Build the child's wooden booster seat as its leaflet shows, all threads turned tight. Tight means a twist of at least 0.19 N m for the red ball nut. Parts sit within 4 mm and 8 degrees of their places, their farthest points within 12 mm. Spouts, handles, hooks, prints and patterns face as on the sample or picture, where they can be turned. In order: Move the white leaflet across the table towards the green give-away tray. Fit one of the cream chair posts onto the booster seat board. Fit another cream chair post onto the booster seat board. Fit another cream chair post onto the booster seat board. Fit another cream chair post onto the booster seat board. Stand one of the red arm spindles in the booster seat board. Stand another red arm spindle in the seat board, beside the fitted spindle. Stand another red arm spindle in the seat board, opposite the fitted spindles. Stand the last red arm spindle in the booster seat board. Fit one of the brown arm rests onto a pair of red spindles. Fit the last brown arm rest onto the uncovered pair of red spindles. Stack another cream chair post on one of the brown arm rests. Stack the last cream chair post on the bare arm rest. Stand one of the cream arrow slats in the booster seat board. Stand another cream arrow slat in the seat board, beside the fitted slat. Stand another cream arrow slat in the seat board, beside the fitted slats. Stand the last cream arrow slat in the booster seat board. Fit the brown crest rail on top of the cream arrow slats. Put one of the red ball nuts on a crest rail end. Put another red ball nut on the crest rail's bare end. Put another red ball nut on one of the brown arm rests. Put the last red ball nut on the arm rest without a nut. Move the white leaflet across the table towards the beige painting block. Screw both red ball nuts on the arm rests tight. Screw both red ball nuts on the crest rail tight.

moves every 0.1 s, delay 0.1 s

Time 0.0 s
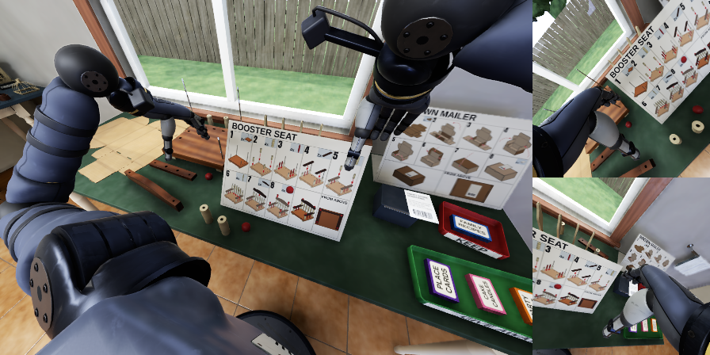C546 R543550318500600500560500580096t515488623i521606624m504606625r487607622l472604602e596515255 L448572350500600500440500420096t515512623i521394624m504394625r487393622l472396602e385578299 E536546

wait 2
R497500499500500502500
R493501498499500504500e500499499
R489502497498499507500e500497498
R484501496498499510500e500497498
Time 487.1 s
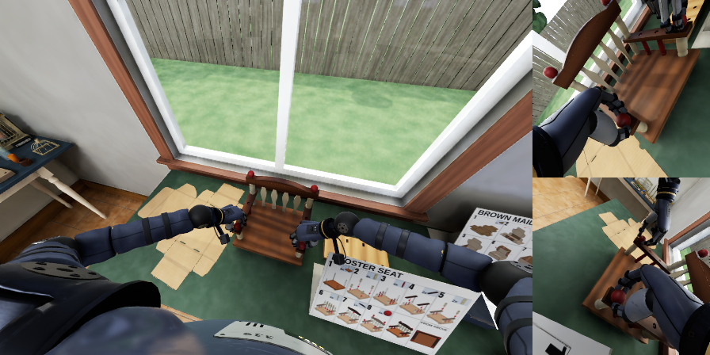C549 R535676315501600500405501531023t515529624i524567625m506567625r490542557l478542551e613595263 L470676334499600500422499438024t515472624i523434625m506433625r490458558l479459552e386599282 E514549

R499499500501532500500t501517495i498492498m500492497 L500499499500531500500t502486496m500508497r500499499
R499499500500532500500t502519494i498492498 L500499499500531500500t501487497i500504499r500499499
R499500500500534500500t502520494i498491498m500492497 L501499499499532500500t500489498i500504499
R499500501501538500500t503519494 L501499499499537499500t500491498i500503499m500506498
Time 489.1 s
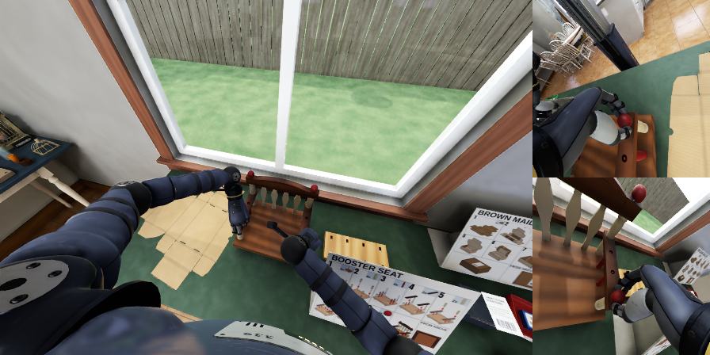C549 R535676315500600500571500570023t515529624i524566625m506566625r489543556l478542551e573632236 L470676335500600500476500597024t515474625i524435625m507435625r490458558l478460552e414595313 E514549

R500500500500468500500t500499500i500502500m500502500 L501501499500469500500t500502500i500498500m500498500e477499487
R500500500500455500500t500498500i500503500m500503500 L500500499500456500500t501502500i500496500m500496500
R500500500500448500500i500502500e558474505 L499500500500449500500i500498500m500497500
R501500500500446500500i500501500 L499500500500447500500
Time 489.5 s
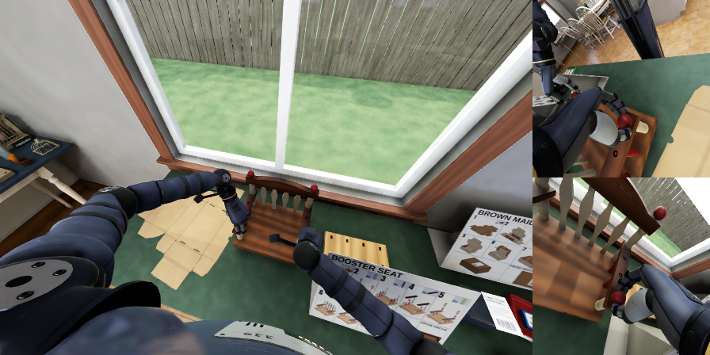C549 R535676315501600500524500597028t515526624i524569625m506569625r489543556l478542551e592625236 L470676334500600500430500572030t515477625i524433625m507432625r490458559l478460554e401595305 E514549

R501500499499449501500 L499500500500449500500r500500501
R500499499499452501500 L499500501501452500500i500499500r500500502l500500502e472488480
R500500500500456501500t499500500 L499500501501456500500i500498500m500499500
R501500501500463501500t500499500r500498503l501498502 L500499500500463499500t499500500r500500502e484496483
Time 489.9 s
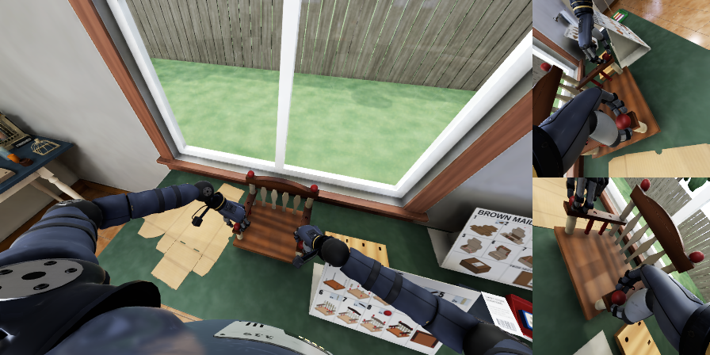C549 R535676315501600500450500587029t515525624i524569625m506570625r489543556l478542551e609610246 L469676335499600500400499505031t516477625i524432625m507431625r490458560l478460555e389590296 E514549

R501500500500467501500r501497504l501498503 L501499499500468499500r500500502l500500502e489507479
R500500500499468500500t500499500 L500500499501469499500
R501500500499468500500r500500502l500499502 L500500500501468500500r500500502
R501500501500467500500r500500502l500499502 L500500500500467500500r500500502l500500502
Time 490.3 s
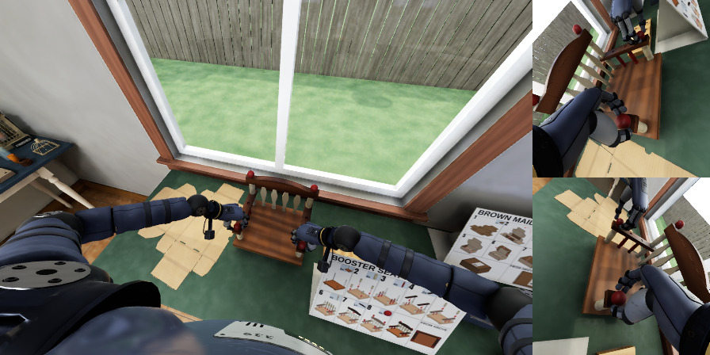C549 R535676315501600500418500557030t515524624i524569625m506570625r490540560l479540554e614599256 L470676334500600500408500462032t515477625i524430625m507430625r490458562l478460557e386593290 E514549

R501500501500467500500i500501500l501499503 L500500501500467500500
R500500500499463500500r500500502 L500500501500464500500t500499500r500500502l501500501
R499499500499458500500r500500502 L500500501500459500500r500501501l501501501
R499499500500454500500r500500502l500500502 L500500500501454500500
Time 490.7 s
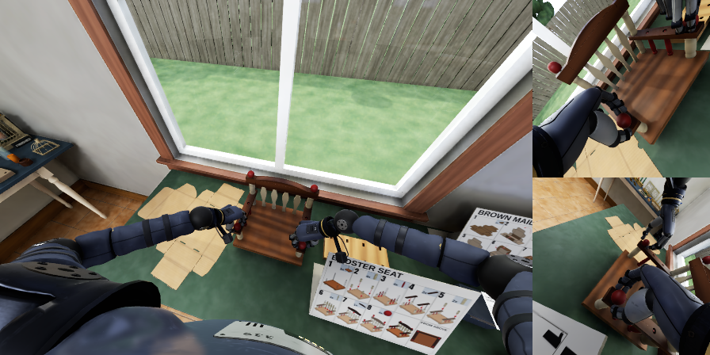C549 R535676315501600500400501500031t515524624i524570625m506570625r490540562l479539557e608593270 L470676334500600500445500417032t515477625i524430625m507430625r490458565l478460558e390608274 E514549

R499500500500450500500r500500502 L499500501500450501500r500501501
R500500500500447500500r500500502e462497533 L499501501500448501500
R500500500500446500500r500500502l500500501 L500501500500447501500
R500500501500446499500 L501501499499447501500
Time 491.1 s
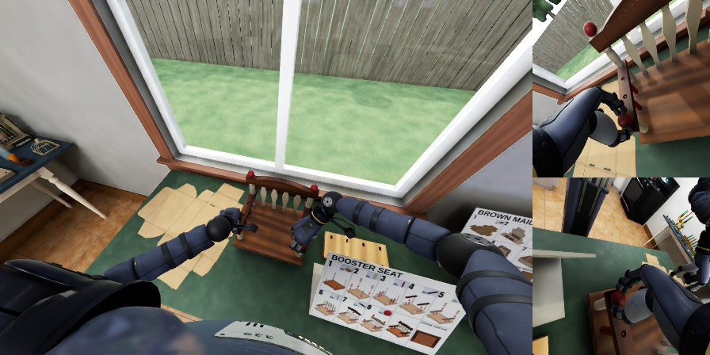C549 R535676315500600501428500430031t515524624i524570625m506570625r490540565l479539559e593593282 L469676335501600501517501401031t515476625i524430625m507430625r490459566l479461559e411626261 E514549

R500500500500446499500e458493526 L501501499499447501500e567525496
R500500500500451499500t500504500i500496500m500497500 L502500499500451501500t500499500i500501501m500501501
R501500500500462498500 L502500500500463501500t501490498i499503500m499503500r500500499
R501500500500479498500t500503500i499500500m500499500 L502500500499480501500t502476493i499510498m499510497r500500497l500500498
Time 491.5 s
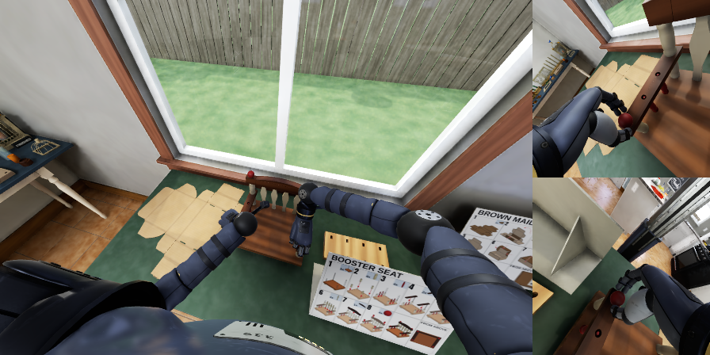C549 R535676315499600500496500400028t515525624i524568625m506568625r490540566l479538559e578591291 L469676335500600501580500440031t515476625i524431626m507430625r490459566l479461559e435634260 E514549

R500500500500502499500t501513496i499497499m500496498r500500499l500501499 L502500500499502500500t504463485i498517494m499517493l501500497
R500501500500523500500t502522493i499492498m500492497r500500497l501500497 L500499500500523500500r500500497e472496500
R500501499500540500500l501501497e527504488 L500499501500540500500t504474490i498513496m500510496r500500497l501499497
R499500498500550500500t503524491i499490497m499488495r500500497 L500499501500550501500t503480494i499510498m500507498
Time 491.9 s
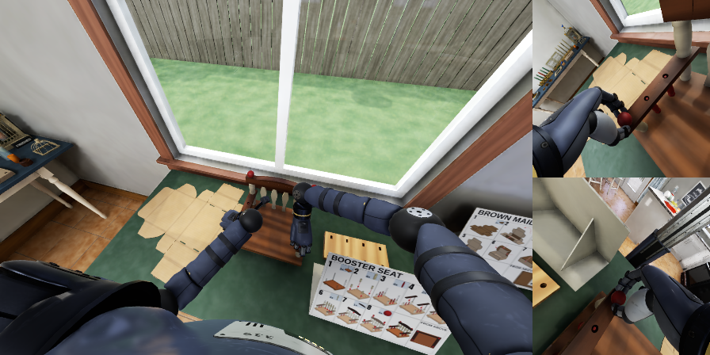C549 R535676315500600500483500401023t515529624i523566625m506567624r490540564l479539557e583591288 L469676334500600501572500430021t514470624i524433625m506435624r490460562l479461556e426632260 E514549

R500500499500554500500t503523492i499491497m499489496r500500497l501501498 L501499500500554501500t503483495i499508498m500505498r500500497l500500498e436475507
R500500499501555501500t502524492i499490497m500488496l500500498 L502499500500554500500t502487497i499506499m500503499r500500497l500500498
R500500499501555501500t502522493r500500497l500500498e543503468 L502499499500554499500t501492498i499504499m500502499l500500498
R500500500500553501500t502520494i498492498m500490497r500500497l500500498 L502499499500553499500t501494499i499503499m500501500r500499497l500499498
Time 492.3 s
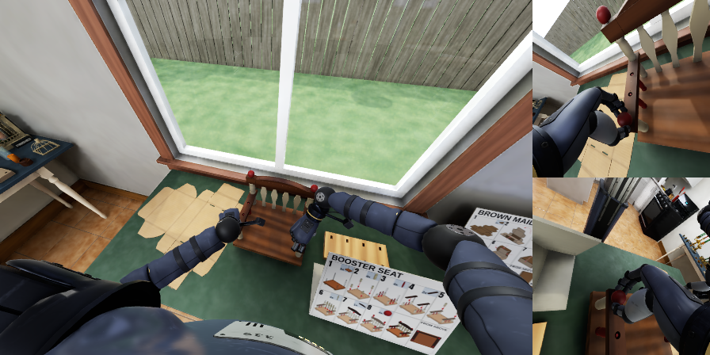C549 R535676315501600500423501436022t515529624i524566624m506566624r491540561l479540555e596594280 L469676335499600501511501401022t514471624i524433625m506435624r490460559l479460554e406624263 E514549

R500500500500549501500t502517495i498494498m500492497l500501498 L503500499499549499500t502496499i500503499m500501500
R501500500501546501500t501513496i499495499m500494498r499501498l500501498e526495476 L502499499499545500500t502494499i500504499m500503499r499499499l500499499
R501501500501541501500t501511497i499496499m500495499 L501499499500539499500t503492498i500504499m500505498r499498499
R500500500500535501500t501510498r500501498l500501499e513502482 L501499499500534499500l500499499
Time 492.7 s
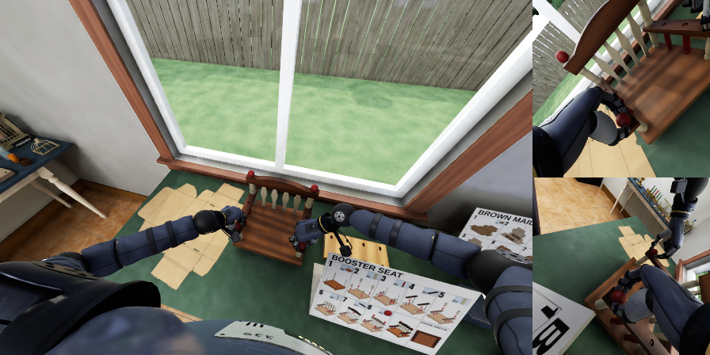C549 R535676315501600500400501506022t515529624i524566625m506566625r490540558l479540552e611593268 L470676335499600500440499420024t514471624i524433625m506432625r490459557l479459552e389606276 E514549

R500500500500532501500t501511497m500494498r500501499l500501499 L501499499500531499500t502493499i499502500m501504499
R499500500500531500500t501512497i499495499 L501499499499531499500t502492498i499503499e500473532
R500500500500531500500r500502499 L501499499499530500500m500505498
R500500500500531501500 L501500500500530500500t502492498m500504498
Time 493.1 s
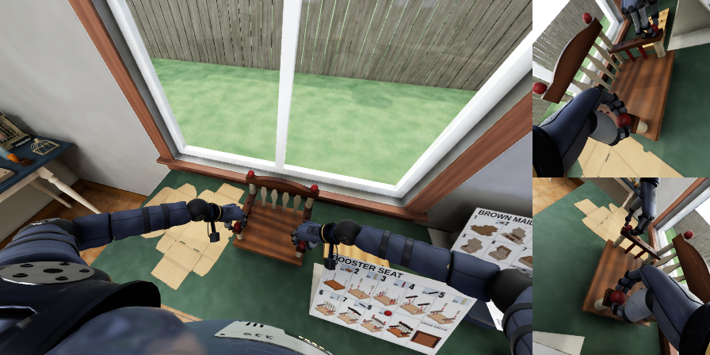C549 R535676315501600500418501558023t515528624i523566625m506566625r490542557l478542551e614599256 L469676335499600500407499464024t515472624i523434625m506433625r490457556l478458551e387591292 E514549

R500500500501532500500 L501500499500531500500t500493499i500502500
R499501500501537499500 L501499499500536500500t500490498i500503500m500504499
R500500500500543500500 L501499499499542499500t500487496i500504499m500505498
R500500501500547500500 L501499499499546499500t501488497
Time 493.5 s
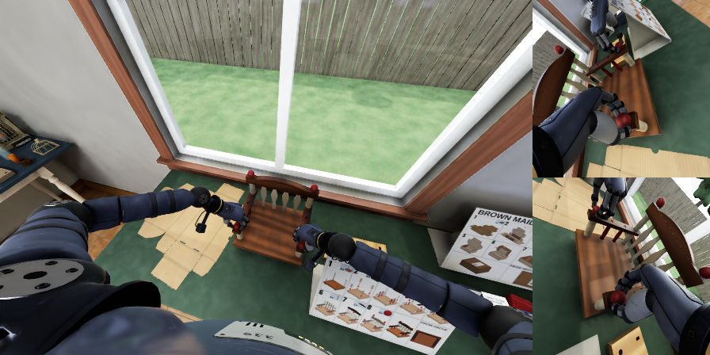C549 R535676315500600500452500587023t515528624i523566625m506566625r490543556l478542551e609610246 L469676335499600501400499506024t515472624i523434625m506433625r490457556l478458551e390591297 E514549

R500501501500551499500t501511497i499496499m500495498e454536482 L502500499499550500500i499504499m500506498e532507525
R500500501500554499500 L502500498500553500500
R501500501500554500500 L502499498500554500500t500489497
R500500500500547500500t502512497i500497499e448520501 L501499498499546501500i500503500m500504499
